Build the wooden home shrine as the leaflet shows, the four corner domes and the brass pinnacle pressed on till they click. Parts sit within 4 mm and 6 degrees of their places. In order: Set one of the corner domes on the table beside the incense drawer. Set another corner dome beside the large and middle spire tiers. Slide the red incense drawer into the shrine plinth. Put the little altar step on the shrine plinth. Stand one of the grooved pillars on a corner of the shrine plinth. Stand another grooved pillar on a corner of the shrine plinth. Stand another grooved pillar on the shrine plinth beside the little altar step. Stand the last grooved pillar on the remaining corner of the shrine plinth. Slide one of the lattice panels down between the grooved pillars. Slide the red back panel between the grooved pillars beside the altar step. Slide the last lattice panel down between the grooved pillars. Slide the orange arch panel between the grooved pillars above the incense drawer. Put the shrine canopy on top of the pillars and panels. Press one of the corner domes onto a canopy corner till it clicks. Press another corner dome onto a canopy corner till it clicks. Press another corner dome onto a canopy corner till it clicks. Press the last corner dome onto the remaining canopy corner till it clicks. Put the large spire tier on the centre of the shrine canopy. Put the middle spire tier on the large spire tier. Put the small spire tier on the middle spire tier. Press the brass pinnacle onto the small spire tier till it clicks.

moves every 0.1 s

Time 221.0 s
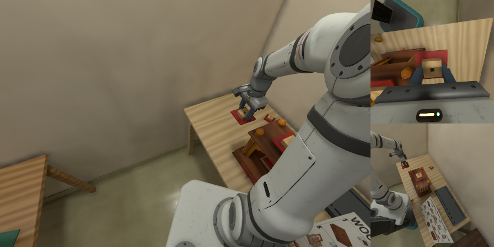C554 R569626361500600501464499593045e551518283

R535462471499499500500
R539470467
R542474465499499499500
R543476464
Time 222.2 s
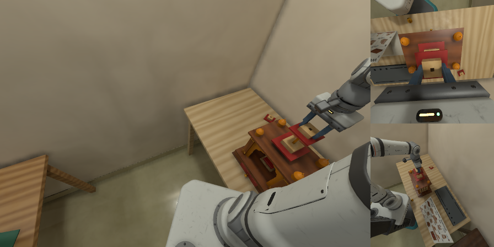C554 R609609325501600500461500592045e549515264

R500500500
hold
hold
R500502500
R500504500
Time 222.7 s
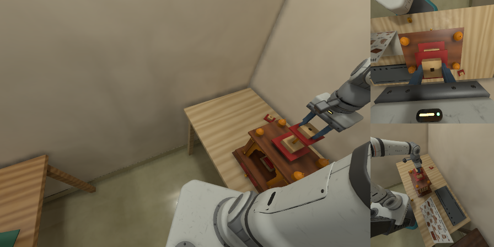C554 R609610325501600500461500592045e549515264

R500504500
R500504500
R500504500
R500504500
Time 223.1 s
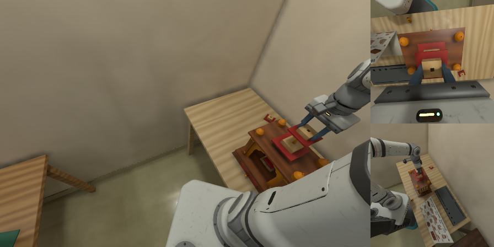C554 R609612325501600500461500592045e550515265

R500504500
R500504500
hold
hold
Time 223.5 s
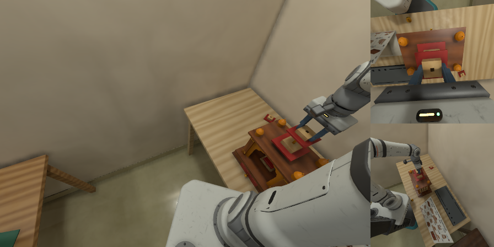C554 R609613325501600500461500592045e550515265

hold
R500507500
R500515500
R500522500
